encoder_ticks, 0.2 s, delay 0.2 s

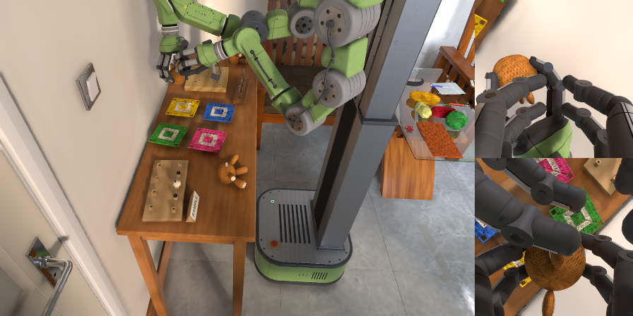R joints -2 14 53 46 136 153 78, 566 -98 991, -8 31 -95, 68 71 18, 43, tips 20 -28 145, 18 30 145, -18 31 145, -18 -29 145. L joints -45 -9 25 108 117 85 54, 539 -57 1059, 89 -8 -44, 37 67 64, 17, tips 18 16 147, 18 -16 147, -18 -17 147, -18 16 147. Torso joints 760. Base. Camera 301 984 1643, 2 -72 -70, -100 -5 2
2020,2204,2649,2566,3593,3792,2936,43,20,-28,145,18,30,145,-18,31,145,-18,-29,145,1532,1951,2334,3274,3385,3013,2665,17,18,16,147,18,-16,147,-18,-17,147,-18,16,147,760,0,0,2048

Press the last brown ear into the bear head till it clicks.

2020,2204,2649,2566,3593,3792,2936,28,18,14,125,20,-29,107,-16,-29,102,-16,29,102,1610,1966,2399,3273,3546,3162,2496,17,18,17,147,18,-16,147,-18,-16,147,-18,17,146,760,0,0,2048
